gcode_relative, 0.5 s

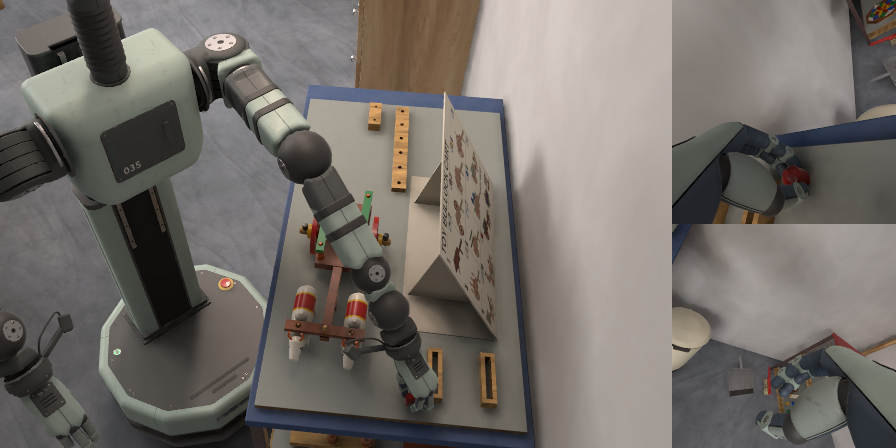R 469 -334 184, 8 0 -100, 99 9 8, 24, tips 13 21 105, 20 57 105, 6 58 105, -8 34 55. L 707 152 29, -1 0 -100, -100 1 1, 14, tips 13 -25 105, 21 -51 106, 5 -52 105, -8 -34 52. Base. Camera 996 -286 1171, -47 41 -78, 63 77 2

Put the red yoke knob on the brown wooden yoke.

T2 G91 G1 X-10.9 Y-4.6 Z37.8 A0.1 B0.2 C-2.8 S0.0
T2 M100 (ring) 0.0 -1.0 -1.6
